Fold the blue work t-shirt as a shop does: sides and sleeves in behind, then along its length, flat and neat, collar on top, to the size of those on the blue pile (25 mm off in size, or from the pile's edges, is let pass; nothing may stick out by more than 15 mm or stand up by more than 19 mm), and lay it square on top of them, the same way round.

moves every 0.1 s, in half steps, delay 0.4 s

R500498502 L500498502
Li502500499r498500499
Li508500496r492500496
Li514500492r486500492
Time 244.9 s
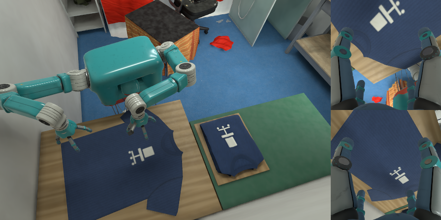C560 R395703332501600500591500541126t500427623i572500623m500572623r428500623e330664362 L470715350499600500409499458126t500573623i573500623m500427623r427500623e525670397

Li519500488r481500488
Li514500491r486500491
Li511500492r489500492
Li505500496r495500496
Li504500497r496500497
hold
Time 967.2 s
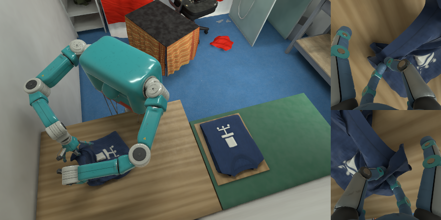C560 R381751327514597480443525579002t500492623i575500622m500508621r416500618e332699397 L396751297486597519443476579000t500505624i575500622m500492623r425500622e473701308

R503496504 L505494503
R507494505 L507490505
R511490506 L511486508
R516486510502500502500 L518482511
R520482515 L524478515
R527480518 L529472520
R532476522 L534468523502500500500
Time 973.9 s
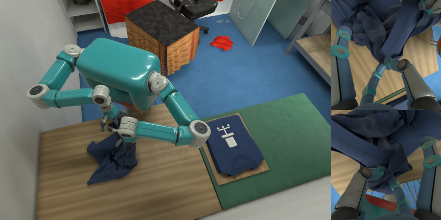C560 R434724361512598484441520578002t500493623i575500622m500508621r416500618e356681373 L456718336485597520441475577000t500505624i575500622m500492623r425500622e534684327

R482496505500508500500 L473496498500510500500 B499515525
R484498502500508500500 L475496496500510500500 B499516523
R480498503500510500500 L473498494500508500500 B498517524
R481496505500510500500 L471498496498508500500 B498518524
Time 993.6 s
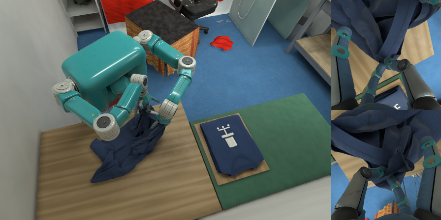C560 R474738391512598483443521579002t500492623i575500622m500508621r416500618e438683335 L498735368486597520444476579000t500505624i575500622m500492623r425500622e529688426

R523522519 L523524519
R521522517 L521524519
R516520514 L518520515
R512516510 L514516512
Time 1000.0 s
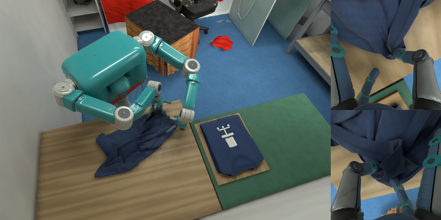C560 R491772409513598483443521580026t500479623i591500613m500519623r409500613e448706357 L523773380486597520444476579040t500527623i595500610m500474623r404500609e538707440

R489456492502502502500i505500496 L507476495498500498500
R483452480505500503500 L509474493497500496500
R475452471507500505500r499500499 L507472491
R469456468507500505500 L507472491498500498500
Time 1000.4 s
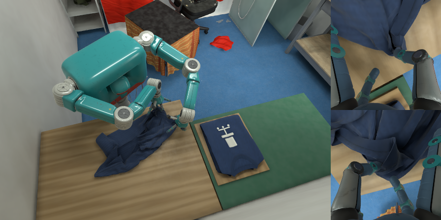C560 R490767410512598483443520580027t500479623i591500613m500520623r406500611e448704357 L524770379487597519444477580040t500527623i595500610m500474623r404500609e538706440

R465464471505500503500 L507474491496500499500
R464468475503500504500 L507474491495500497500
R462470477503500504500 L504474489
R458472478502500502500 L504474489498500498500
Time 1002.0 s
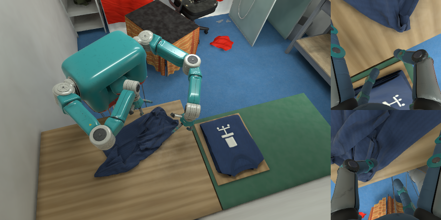C560 R458742388505600493443508582043t500472623i596500609m500529623r404500608e428694323 L531749369493599511443487581040t500527623i595500610m500474623r404500609e537694435

R483498494 L499490496
R490498498
L500496502498500500500
hold
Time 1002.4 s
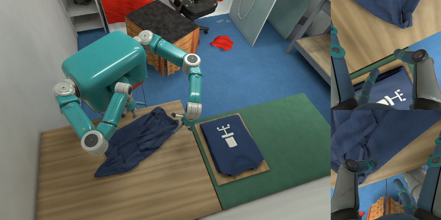C560 R450740384504600494443507582043t500472623i596500609m500529623r404500608e423693320 L532746367493599510443488581040t500527623i595500610m500474623r404500609e536692434

hold
hold
B499500498
B497500489
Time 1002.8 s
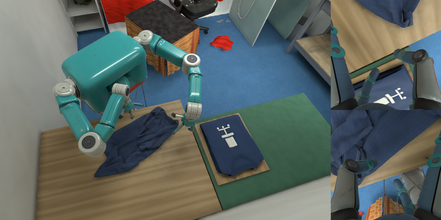C560 R447741383504600494443507582043t500472623i596500609m500529623r404500608e421694318 L532745366494599509443489581040t500527623i595500610m500474623r404500609e536692434

B492500472
R496496501 L496496501 B487500455
L494494501 B484499443
L496496499 B482497434
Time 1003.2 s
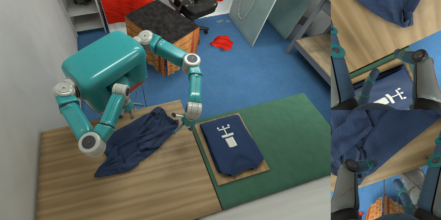C560 R447741383504600494443507582043t500472623i596500609m500529623r404500608e421694318 L532745366494599509443489581040t500527623i595500610m500474623r404500609e536692434

R500500500 B481496428
B482494426
R498498500 L500498500 B484492430
B487490439
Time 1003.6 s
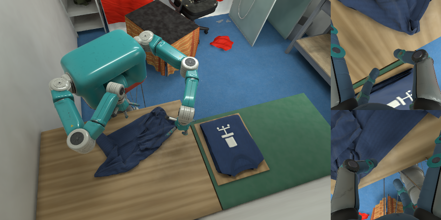C560 R438740385503600494452507587043t500472623i596500609m500529623r404500608e406694323 L521745359495599509452490587040t500527623i595500610m500474623r404500609e532692426

B491488454
L502498500
hold
R502496502 L505498503
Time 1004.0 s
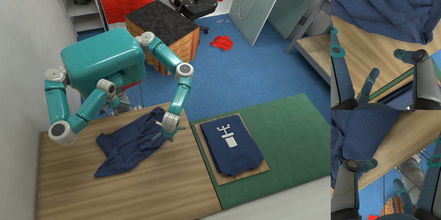C560 R426740389502600493466507594043t500472623i596500609m500529623r404500608e384694333 L503745350496599510466490594040t500527623i595500610m500474623r404500609e525692414

hold
L499496504
hold
hold
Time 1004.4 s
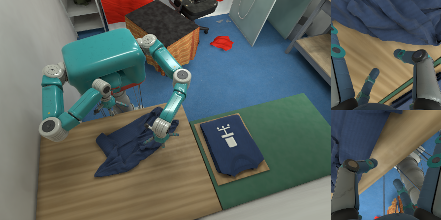C560 R421741388502600493474507596043t500472623i596500609m500529623r404500608e374694337 L495746344497599510474489596040t500527623i595500610m500474623r404500609e522692406

R500498502
hold
hold
R498496500500498500500 L503496504500498500500 B500500500
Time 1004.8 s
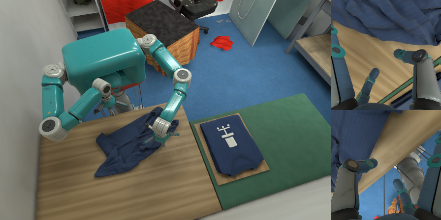C560 R421740389502600493474507596043t500472623i596500609m500529623r404500608e374693337 L496745344497599510474489596040t500527623i595500610m500474623r404500609e522692407

R496496501500496500500 L505496509500496500500
R496496499500492500500 L510496513500494500500
R492494501500486500500 L513492522498490498500
R489494496500482502500 L519490530498486498500
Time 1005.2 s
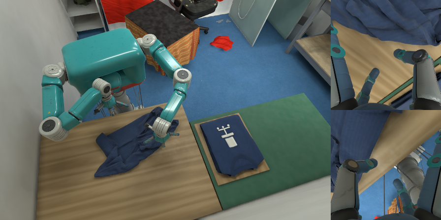C560 R421740389502600493474507596043t500472623i596500609m500529623r404500608e374694337 L496745344497599510474489596040t500527623i595500610m500474623r404500609e522692407

R486494490502478502500 L525492533498482498500
R482494485502474502500 L532490538498478498500
R479492481502470502500 L535488545498474498500
R476492477502468502500 L536488549498474498500
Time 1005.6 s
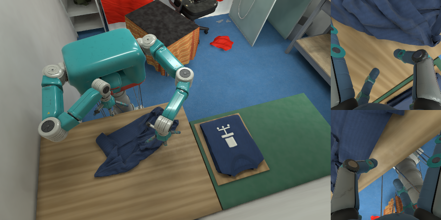C560 R421740388502600493467507594043t500472623i596500609m500529623r404500608e373693336 L498745347497600509469490595040t500527623i595500610m500474623r404500609e526692409

R473494472502468502500 L536490549498474498500
R469496468502468502500 L534490550496474499500
R469494466502468502500 L534490552496472499500
R468494464502468502500 L534492552498472498500
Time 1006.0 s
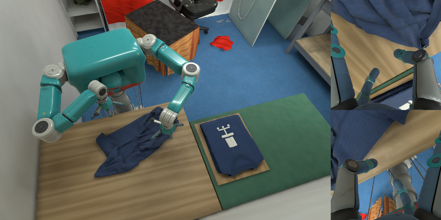C560 R417739385502600495450505586043t500472623i596500609m500529623r404500608e366693335 L505743355497600507454493588040t500527623i595500610m500474623r404500609e535691418

R466496461502466502500 L534492552498474498500
R463498457502466502500 L532494552497474496500
R463498457502468502500 L530494552497472496500
R463496455500468502500 L530496550498472498500
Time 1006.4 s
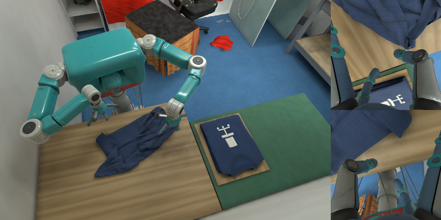C560 R411738378502600497430503572043t500472623i596500609m500529623r404500608e353693334 L512741366498600503437496577040t500527623i595500610m500474623r404500609e544689429

R463496453500466502500 L530496550498474498500
R461498453502468502500 L530496550500474500500
R458498452502468502500 L528496550500474500500
R455500444500470502500 L526498551500474500500
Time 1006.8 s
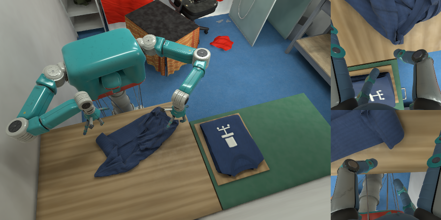C560 R403738368501600499415502552043t500472623i596500609m500529623r404500608e338692336 L520741377500600501422499563040t500527623i595500610m500474623r404500609e551687442

R455504440500474500500 L524498551500474500500
R455506442500476500500 L521498545500476500500
R459506445500480500500 L518498538500480500500
R498498502500500500500 L498496502500500500500
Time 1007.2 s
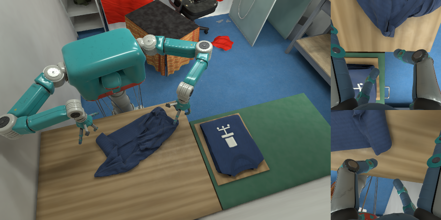C560 R394738357500600500405500530043t500472623i596500609m500529623r404500608e324691340 L526740388500600500411500546040t500527623i595500610m500474623r404500609e555685454

L488494488
hold
hold
hold
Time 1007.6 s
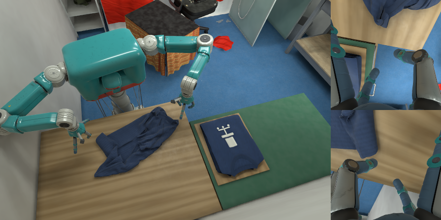C560 R388739347500600500401500516043t500472623i596500609m500529623r404500608e315690344 L532741397500600500404500529040t500527623i595500610m500474623r404500609e556683465

hold
Re500486500
Re500462502 Le500500500
Re501448504
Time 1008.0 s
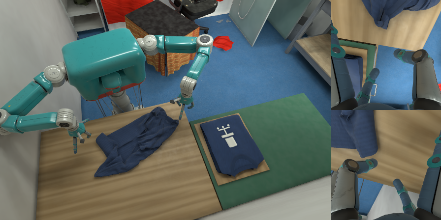C560 R387739347500600501401500515043t500472623i596500609m500529623r404500608e315690344 L530740395500600500405500532040t500527623i595500610m500474623r404500609e556684463

R498496500e501448506
Re499452506
Re505450507
R496500501
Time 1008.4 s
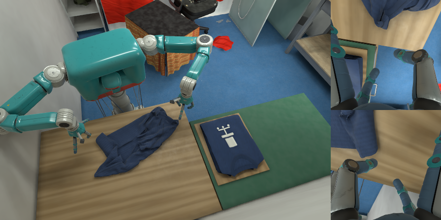C560 R387739347500600501401500515043t500472623i596500609m500529623r404500608e315686344 L530740395500600500405500532040t500527623i595500610m500474623r404500609e556684463

hold
hold
hold
hold
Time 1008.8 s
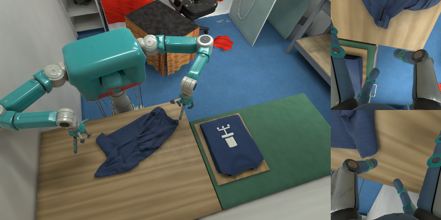C560 R388739347500600500401500515043t500472623i596500609m500529623r404500608e315680345 L531741395500600500405500532040t500527623i595500610m500474623r404500609e556684463

R502500502
R510500500500502500500
R526498500500504500500
R540498500500506500500
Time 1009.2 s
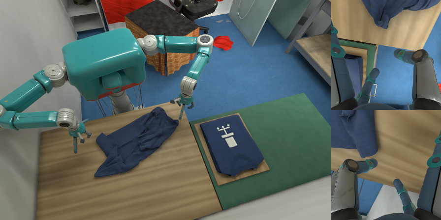C560 R388739347500600500401500515043t500472623i596500609m500529623r404500608e315680345 L531741395500600500405500532040t500527623i595500610m500474623r404500609e556684463

R546498495498508500500
R543498488498510500500
R541498480500514500500
R539498474500516500500
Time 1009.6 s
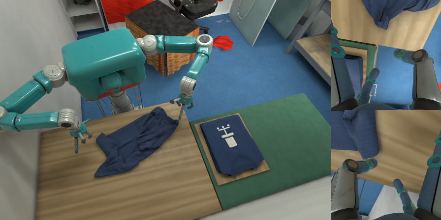C560 R390739347500600501401500517043t500472623i596500609m500529623r404500608e318681343 L530740395500600500405500532040t500527623i595500610m500474623r404500609e556684463

R536498470498516500500
R535500466498516498500
R535502460500516498500
R534502458500516500500e537500492
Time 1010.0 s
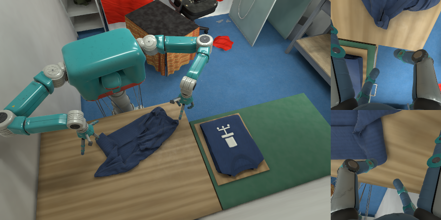C560 R400740345500600501403500525043t500472623i596500609m500529623r404500608e328683339 L530740395500600500405500532040t500527623i595500610m500474623r404500609e556684463

R530500459498514500500
R525498462498512500500
R514500472500510500500
R508500483
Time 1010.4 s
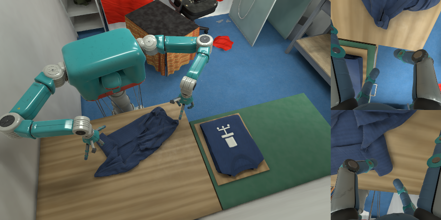C560 R408740337500600500407500537043t500472623i596500609m500529623r404500608e336685336 L530740395500600500405500532040t500527623i595500610m500474623r404500609e556684463

R503498493
hold
R500496502
hold
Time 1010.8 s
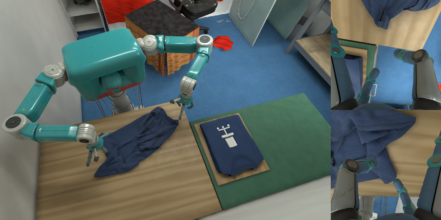C560 R414741328500600501411499546043t500472623i596500609m500529623r404500608e342685335 L530740395500600500405500532040t500527623i595500610m500474623r404500609e556684463

hold
R498498502500502500500
Re498486502
Re503462504
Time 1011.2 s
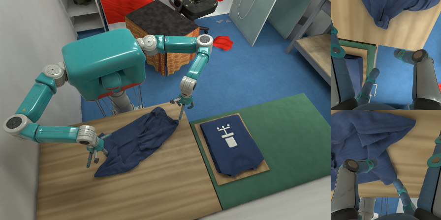C560 R414741327500600500411500546043t500472623i596500609m500529623r404500608e342685335 L530740395500600500405500532040t500527623i595500610m500474623r404500609e556684463

Re505450505
Re505448507
Re512440510
R498496500e514442512
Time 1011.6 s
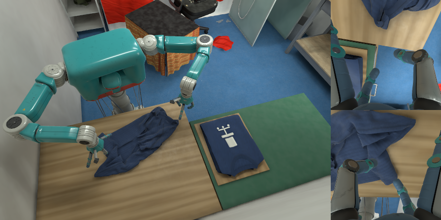C560 R414741327500600501411499547043t500472623i596500609m500529623r404500608e342684335 L530740395500600500405500532040t500527623i595500610m500474623r404500609e556683463

Re514448512
Re516450514
Re518452515
Re521452517
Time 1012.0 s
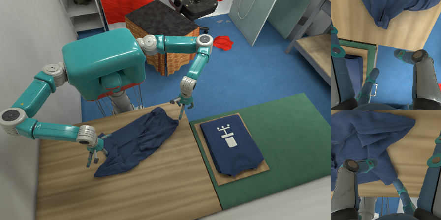C560 R415741328500600500411500546043t500472623i596500609m500529623r404500608e344672337 L530740395500600500405500532040t500527623i595500610m500474623r404500609e556684463

Re523452519
R498496500e520464515
Re509482509
hold
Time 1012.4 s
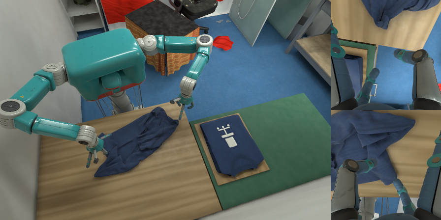C560 R415741327500600500411499546043t500472623i596500609m500529623r404500608e348661340 L530740395500600500405500532040t500527623i595500610m500474623r404500609e556684463

hold
hold
hold
R498498500500502498500t500503499m500496499 L498500500500502500500
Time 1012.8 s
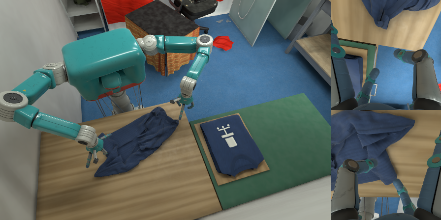C560 R415741327500600500411500546043t500472623i596500609m500529623r404500608e352653343 L530740395500600500405500532040t500527623i595500610m500474623r404500609e556684463

R493498497500504498500t500510496i499500501m500486495r502500502 L496502499500504500500
R489498492500508500500t500503499i500500499m500496499r501500500 L493506497500508500500
R486500486500510500500t500509497i499500501m500487495r502500502 L491508493500510500500
R483502480498514500500t500495503i502500498m500506503r499500499 L489512492500514500500
R478504475498518500500 L486516490500518500500
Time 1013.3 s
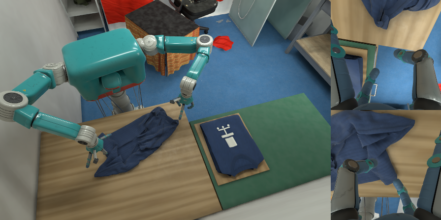C560 R415741327500600500411500547042t500472623i596500609m500528623r404500608e352653343 L530740395500600500406500533040t500527623i595500610m500474623r404500609e556684463

R478508473500520500500 L486520488500520500500
R477512471500520500500 L486520488500522500500
R479514469500520500500 L486520488500522500500
R481514470500520500500 L486520488498520500500
